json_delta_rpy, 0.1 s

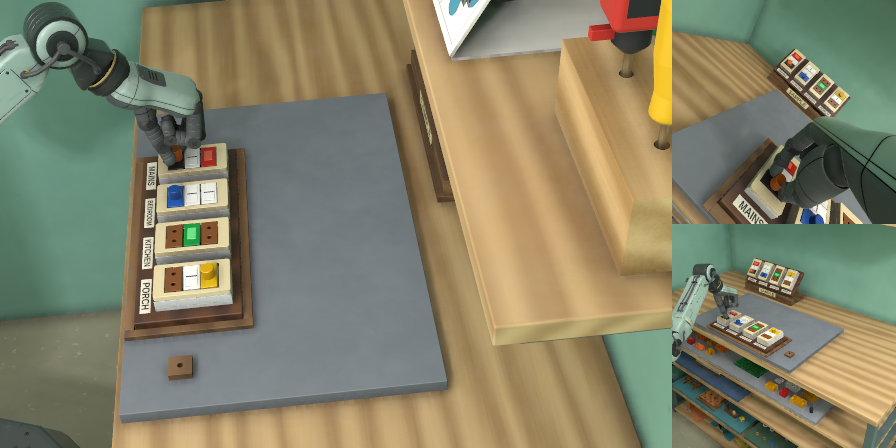R 512 100 85, 0 0 -100, 100 0 0, 0, tips 7 45 149, 34 66 150, 8 54 83, -14 50 75. Camera 460 -1171 1071, 16 72 -68, 96 -26 -5

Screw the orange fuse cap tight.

{}
